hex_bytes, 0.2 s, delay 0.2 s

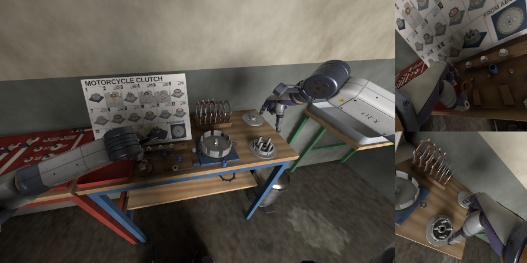R 283 321 441, 0 100 0, -18 0 98, 72, tips 15 -12 123, 15 105 124, 6 43 74, -10 40 67, -22 39 60. L -222 439 333, 0 100 0, 50 0 -87, 28, tips 16 -17 107, 16 -77 108, 6 -44 75, -10 -40 66, -21 -39 59. Base. Camera 1308, 0 65 76, 100 0 0

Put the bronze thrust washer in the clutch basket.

80080080080080080040280080080080080080080080080080080080080080080080D8018647F18167FFB60800800800800800800800800800800800800800800800800800800
